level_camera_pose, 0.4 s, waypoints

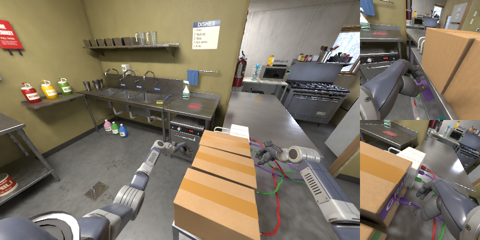R 445 526 479, -27 94 19, 42 -6 90, 30, tips 15 25 124, 24 69 125, 7 69 125, -10 40 66, -22 39 59. L 70 597 591, 69 70 -18, -41 18 -89, 9, tips 15 -35 124, 24 -59 126, 6 -59 125, -10 -40 66, -22 -39 59. Base. Camera 638, 0 49 87, 100 0 0
R611632370473594519542494590030t500500500i500500500m500500500r500500500l500500500 L518649398569570482459518411009t500500500i500500500m500500500r500500500l500500500 B500500500

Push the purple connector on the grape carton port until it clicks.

R613631368473594519542494590030i500501500r500500499 L517649398569570482459517411009i500501500
